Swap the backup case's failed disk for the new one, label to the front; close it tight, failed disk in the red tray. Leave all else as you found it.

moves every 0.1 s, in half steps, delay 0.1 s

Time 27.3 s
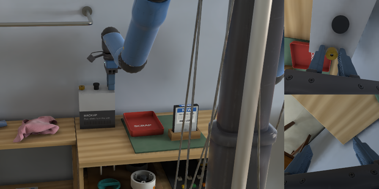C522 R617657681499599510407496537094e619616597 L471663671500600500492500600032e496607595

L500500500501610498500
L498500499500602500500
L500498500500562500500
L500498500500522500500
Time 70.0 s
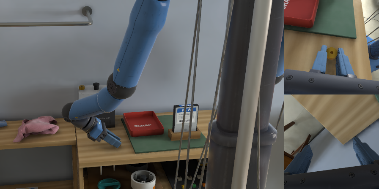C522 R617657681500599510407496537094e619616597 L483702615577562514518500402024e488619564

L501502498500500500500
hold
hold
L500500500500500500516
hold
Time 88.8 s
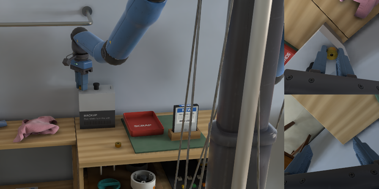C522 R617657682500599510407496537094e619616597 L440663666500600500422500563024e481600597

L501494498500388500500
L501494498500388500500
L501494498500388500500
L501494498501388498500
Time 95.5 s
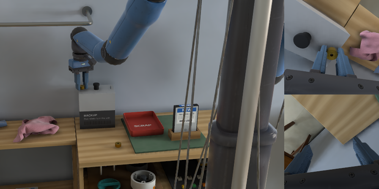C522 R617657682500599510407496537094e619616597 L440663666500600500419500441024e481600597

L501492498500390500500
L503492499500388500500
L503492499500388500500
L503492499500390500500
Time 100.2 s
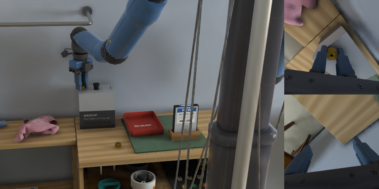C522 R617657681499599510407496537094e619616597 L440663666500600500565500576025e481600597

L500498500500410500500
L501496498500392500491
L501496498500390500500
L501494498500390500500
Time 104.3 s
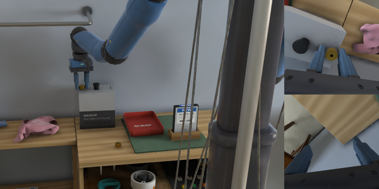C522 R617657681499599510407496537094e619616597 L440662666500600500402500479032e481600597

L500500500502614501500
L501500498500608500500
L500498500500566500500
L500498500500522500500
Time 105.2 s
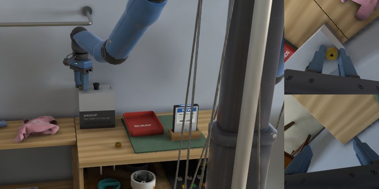C522 R617657681499599510407496537094e619616597 L440662666500600500426500567032e481600597

L501500498500486500500
L501500498500452500500
L501500498500416500500
L501498498500400500500
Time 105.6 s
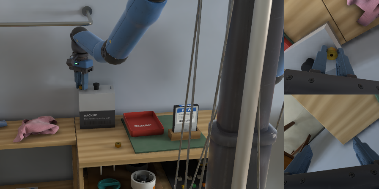C522 R617657681500599510407496537094e619616597 L440662666500600500411500545024e481600597

L501498498500398500500
L501496498500400500500
L501494498498400499500
L501494498498398499500
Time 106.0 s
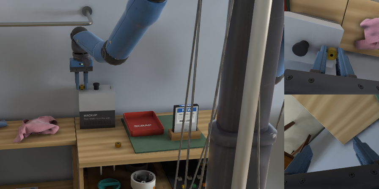C522 R617657682500599510407496537094e619616597 L440662666500600501405500470024e481600596

L503494499500398500500
L503494499500398500500
L501494498500398500500
L501494498500398500500
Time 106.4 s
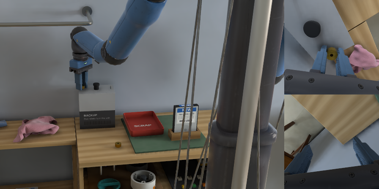C522 R617657682500599510407496536094e619616597 L440662666500600500454500411024e481600597

L501498498500398500500
L500500500500400500500
L500500500498406499500
L500500500501442498500
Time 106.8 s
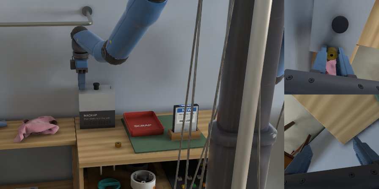C522 R617657681499599510407496537094e619616597 L440662666500600500529500404024e481600597

L501498498500480500500
L501498498
L502498501500500500500
L500496500
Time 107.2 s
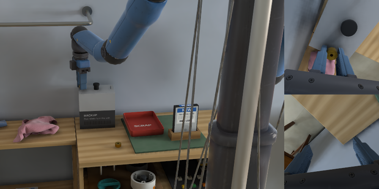C522 R617657681499599510407496537094e619616597 L440662666500600500545500411024e481600597

L501484498500502500500
L502470497500504500500
L510476483500510500500
L519490462500518500500
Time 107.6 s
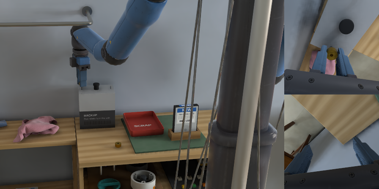C522 R617657681500599510407496537094e619616597 L441657665500600500543500410024e481600596

L530510439500524500500
L539526421500528500500
L544534413500528500500
L543534412500530500500
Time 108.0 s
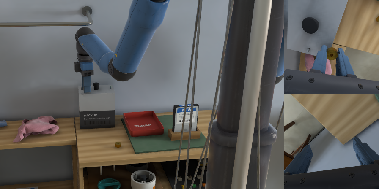C522 R617657681499599510407496537094e619616597 L448661651500600501525501403024e488611585

L543534412498530499500
L544536413498530499500
L543540414500530500500
L541546418500532500500
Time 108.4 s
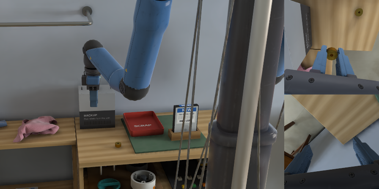C522 R617657681499599510407496537094e619616597 L458669631500600501502501400024e498621566

L537558426498534499500
L532570438498536499500
L524584454500536500500
L516594468500534500500
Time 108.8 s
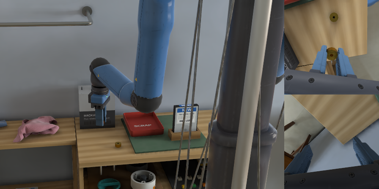C522 R617657681499599510407496537094e619616597 L466683616500600500475500403024e508624550

L510590483500530500500
L503578495502524501500
L501556498502514501500
L500532500
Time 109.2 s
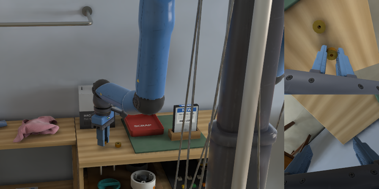C522 R617657681499599510407496537094e619616597 L468702613500600500455500410024e510625547

L500512500500500500500
hold
hold
L500502500500500500516
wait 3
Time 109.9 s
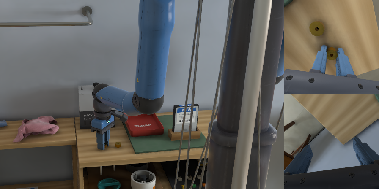C522 R617657681499599510407496537094e619616597 L468705613500600501455501411024e509625548

hold
hold
L500496500
L500482500
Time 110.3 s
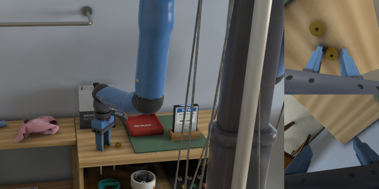C522 R617657681499599510407496537094e619616597 L468705613500600500455500411040e509625548

L500464500500498500500
L498438503500492504500
L496414511498484508500
L493408526498478508500
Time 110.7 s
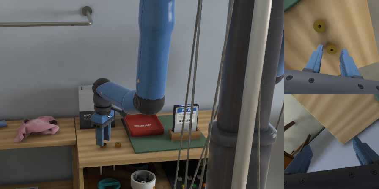C522 R617657681500599510407496537094e619616597 L468697613499600501457500410040e510625546

L488412542500476509500
L485418556500478509500
L484424565500478509500
L482428568500478512500
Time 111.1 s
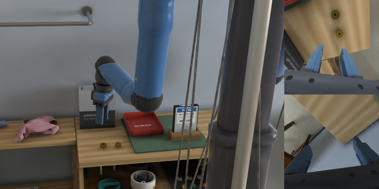C522 R617657681499599510407496537094e619616597 L465677622492600499473497404040e508624552

L483430571501478510500
L484434574501478510500
L482438577501478510500
L481448583503478511500
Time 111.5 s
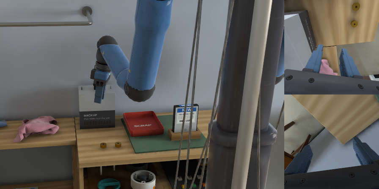C522 R617657681500599510407496537094e619616597 L461662638484599498491496401040e502621567

L481460590503478511500
L482476593503478511500
L482486589504480509500
L487494568505486507500
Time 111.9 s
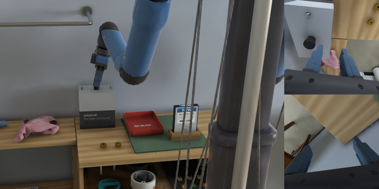C522 R617657681500599510407496537094e619616597 L457653657477597496508498400040e497612586

L492498543504492505500
L496500519
L500498504502498501500
hold
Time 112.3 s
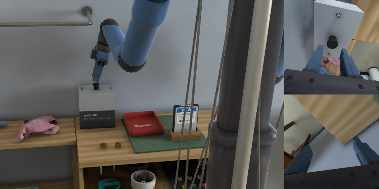C522 R617657682499599510407496537094e619616597 L455652668473596496516500401040e495606595

hold
L500512500500502500500
L498522499
L498530499
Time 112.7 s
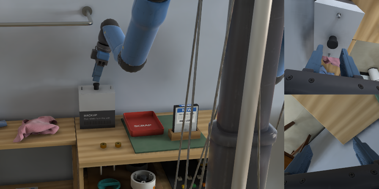C522 R617657681499599510407496537094e619616597 L455653668473596496516500401040e495606595

L500534500
L500530500
L500524500
L501514498
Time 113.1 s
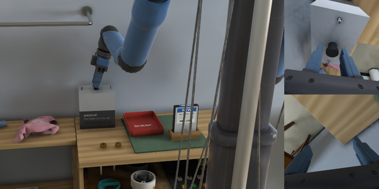C522 R617657681499599510407496537094e619616597 L455660668473596496516500401040e495606595

hold
hold
L500498500500500500470
hold
hold
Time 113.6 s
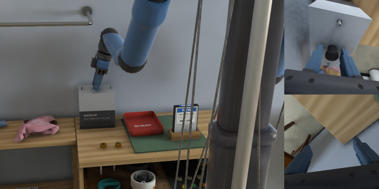C522 R617657681499599510407496537094e619616597 L455662668473596496516500401040e496607595

hold
hold
hold
L501496498
L500484500
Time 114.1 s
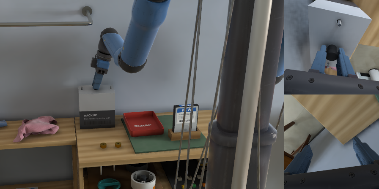C522 R617657681499599510407496537094e619616597 L455662668473596496516500401027e496607595

L500464500
L498440499
L498422499
L500414500
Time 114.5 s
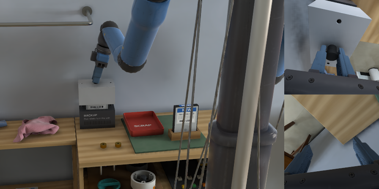C522 R617657681500599510407496537094e619616597 L454652668473596496516500401027e495606595

L501416498
L503424495
L506438485502500501500
L517464457510502506500
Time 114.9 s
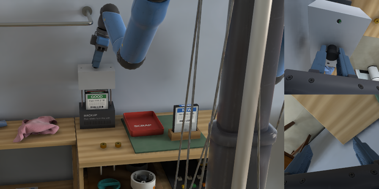C522 R617657681500599510407496537094e619616597 L455635667473596496516501401027e495604597

L529490427520502509500
L537504406520502509500
L541510399516502509500
L538528407505500503500
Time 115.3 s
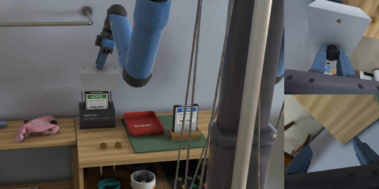C522 R617657681499599510407496537094e619616597 L462633651467594510514515402027e500615582

L531546424493498496500
L520568447487498495500
L513584468487498495500
L506594485488498493500
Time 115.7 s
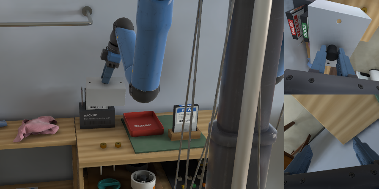C522 R617657681499599510407496537094e619616597 L468645636469595505515510402027e506622564

L501596498490498494500
L498596503490498497500
L500594504493498496500
L501586503497500498500
